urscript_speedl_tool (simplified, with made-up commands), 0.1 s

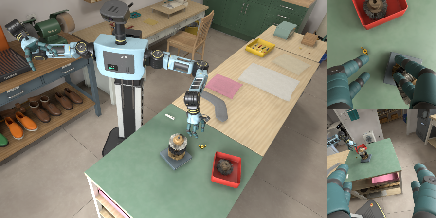R -548 653 1015, 72 44 -54, -68 25 -69, 112, tips 19 -66 131, 19 66 131, -19 66 131, -19 -66 131. L 252 972 867, 24 95 -19, -62 -1 -78, 44, tips 19 30 131, 19 -30 131, -19 -30 131, -19 31 131. Base. Camera 1158, 5 68 73, 100 -7 0

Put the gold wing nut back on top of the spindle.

right: speedl(in_tool([0.000, 0.000, 0.000, 0.00, 0.00, 0.00]), a=5)
right: rq_move(0)
right: set_thumb([0.000, 0.000, 0.000])
right: set_index([0.000, 0.000, 0.000])
right: set_middle([0.000, 0.000, 0.000])
right: set_ring([0.000, 0.000, 0.000])
left: speedl(in_tool([0.012, -0.083, 0.126, 0.19, -0.28, -0.60]), a=5)
left: rq_move(155)
left: set_thumb([0.000, 0.000, 0.000])
left: set_index([0.000, 0.000, 0.000])
left: set_middle([0.000, 0.000, 0.000])
left: set_ring([0.000, 0.000, 0.000])
set_base([0.000, 0.000, 0.00])
